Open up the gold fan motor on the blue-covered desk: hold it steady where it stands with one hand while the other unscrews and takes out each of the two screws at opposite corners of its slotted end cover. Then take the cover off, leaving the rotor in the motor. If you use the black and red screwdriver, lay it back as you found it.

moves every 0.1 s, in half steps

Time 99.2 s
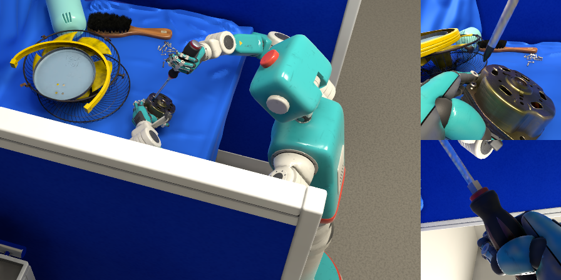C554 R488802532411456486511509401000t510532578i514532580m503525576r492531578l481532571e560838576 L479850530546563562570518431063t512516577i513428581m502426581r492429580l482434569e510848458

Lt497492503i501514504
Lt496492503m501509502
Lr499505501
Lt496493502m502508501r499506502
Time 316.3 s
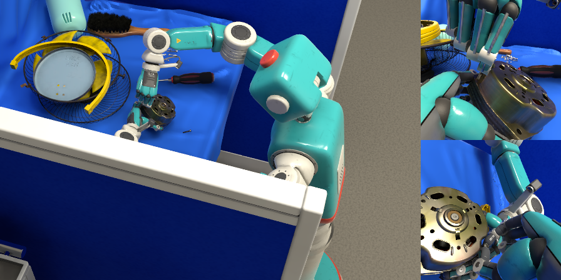C554 R474841530476597493502493400000t511522572i512535573m504529544r494527540l486527536e531813557 L478850528569554549550514414063t510512579i514425579m503425581r491427579l481433569e507840468

R512490500
R510488498
R510488498
R510488498
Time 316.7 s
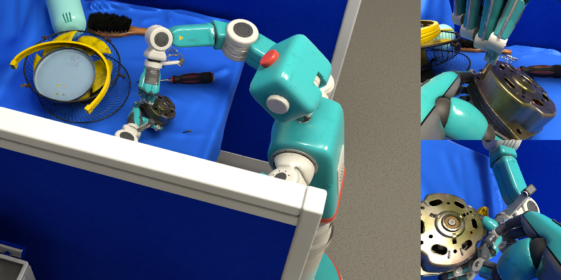C554 R475839530476597493502493400000t511522572i512535573m504529544r494527540l486527536e532812559 L478850528569554549550514414063t510512579i514425579m503425581r491427579l481433569e507840468

R508492499
hold
hold
R510492498
R514484498
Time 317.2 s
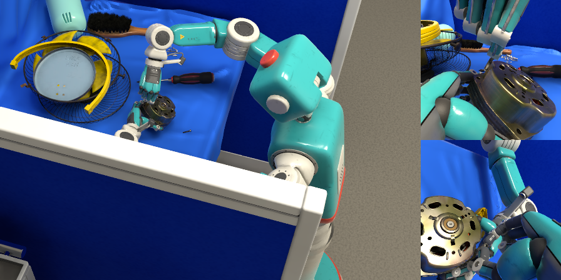C554 R476837530476597493502493400000t511522572i512535573m504529544r494527540l486527536e533811560 L478850528569554549550514414063t510512579i514425579m503425581r491427579l481433569e507840468

R516480497
R520482499500498502500
R530482495
R539482491503498504500
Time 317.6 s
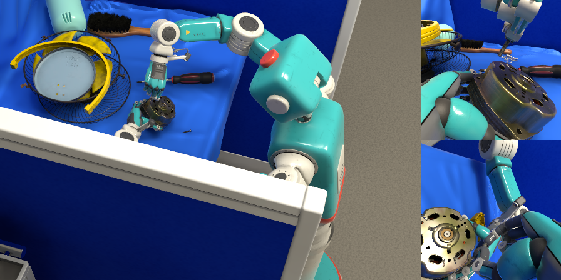C554 R480834530475596493503493400000t511522572i512535573m504529544r494527540l486527536e536809563 L478850528569554549550514414063t510512579i514425579m503425581r491427579l481433569e507840468

R548486486503498504500
R555492478503496504500
R558504470503496504500
R555518464503496504500
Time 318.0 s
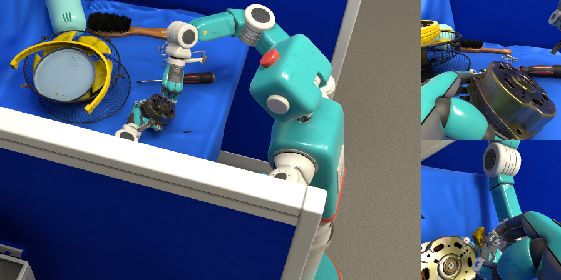C554 R489832527472596494505495400000t511522572i512535573m504529544r494527540l486527536e543808569 L478850528569554549550514414063t510512579i514425579m503425581r491427579l481433569e507840468

R546532458503496504500
R535544454503496504500e500508502
R521554456e491508495
R511558460503498504500e482516491
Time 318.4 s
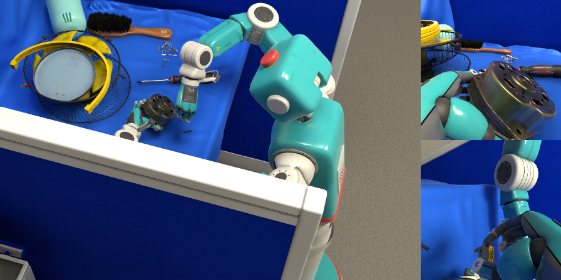C554 R498841517470595495508497400000t511522572i512535573m504529544r494527540l486527536e545810571 L478850528569554549550514414063t510512579i514425579m503425581r491427579l481433569e507840468

R503560469503496504500e477522486
R498556478e480524487
R496548487502498502500e484526491
R497538492e486522490
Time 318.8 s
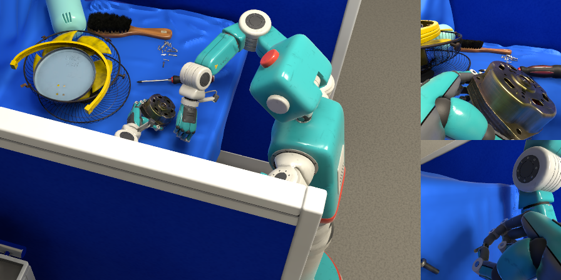C554 R497853512468595496510499401000t511522572i512535573m504529544r494527540l486527536e541814569 L478850528569554549550514414063t510512579i514425579m503425581r491427579l481433569e507840468

R502528498
R506518499500500502500
R508512501
R510510500
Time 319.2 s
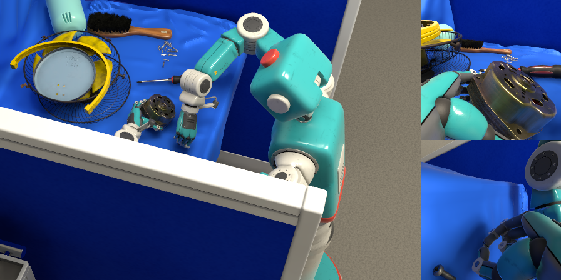C554 R497858512467594496510500401000t511522572i512535573m504529544r494527540l486527536e541816569 L478850528569554549550514414063t510512579i514425579m503425581r491427579l481433569e507839468

R510510498
R510508498
R506504499
Rt499503499i500497499m500500501
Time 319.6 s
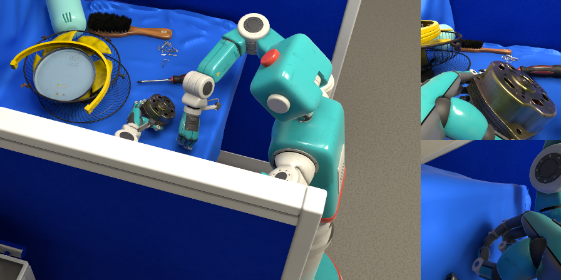C554 R499860513467594496510500401000t511522572i512535573m504529544r494527540l486527536e542817569 L478850528569554549550514414063t510512579i514425579m503425581r491427579l481433569e507839468

hold
hold
hold
hold
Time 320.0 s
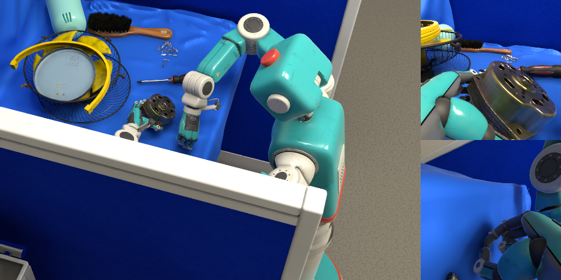C554 R499860513467594496510500401000t510522572i512535573m504529545r494527540l486527536e542817569 L478850528569554549550514414063t510512579i514425579m503425581r491427579l481433569e507839468

R502500498
R500500498
hold
hold
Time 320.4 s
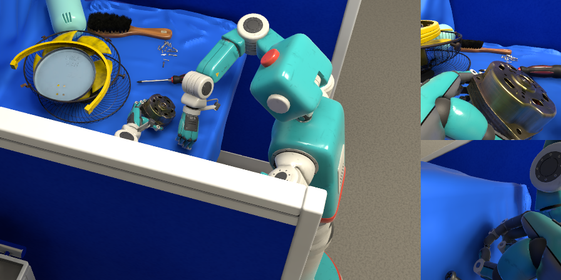C554 R498860513467594496510500401000t510522572i512535573m504529545r494527540l486527536e541817569 L478850528569554549550514414063t510512579i514425579m503425581r491427579l481433569e507839468

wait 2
Rt501501499i501498499
Rt501500500i500499500
Rt500498500i500502500
Rt499496500i499505500
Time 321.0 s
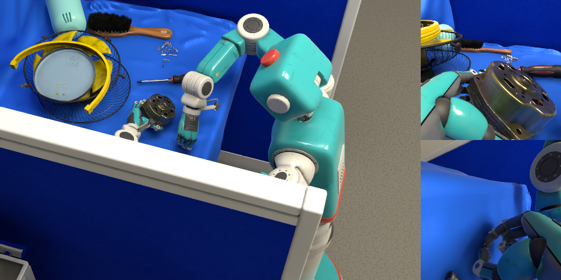C554 R498860513467594496510500401002t510520572i512536574m504529545r494527540l486527536e541817569 L478850528569554549550514414063t510512579i514425579m503425581r491427579l481433569e507839468

Rt499492500i498511499m500500501r500500501l500500501
Rt500495500i499509499
Rt501499500m500500502r500500501
Ri500501500m500500503r500500501l500500501
Rr500500501l500500501
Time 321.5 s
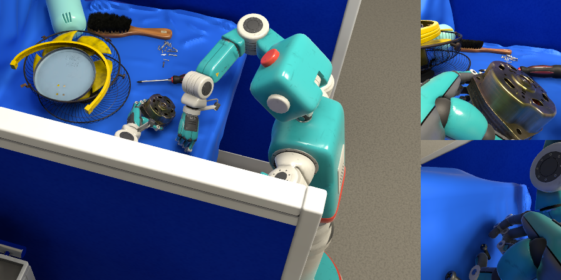C554 R498860513467594496510500401012t510516572i511545573m504529547r494527541l486527537e541817569 L478850528569554549550514414063t510512579i514425579m503425581r491427579l481433569e507839468

Rr500500501l500500501
Rr500500502l501499502
hold
Rl500500501
R504494497
R506484497
R508472501
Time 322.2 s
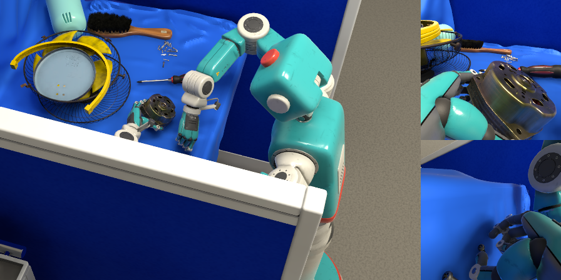C554 R499859512467594496510500401010t511517572i511545573m504529549r494527543l486526539e542816569 L478850528569554549550514414063t510512579i514425579m503425581r491427579l481433569e507839468

R509462507500500502500
R508454513499502506500
R508446521499502506500
R507440529499502506500
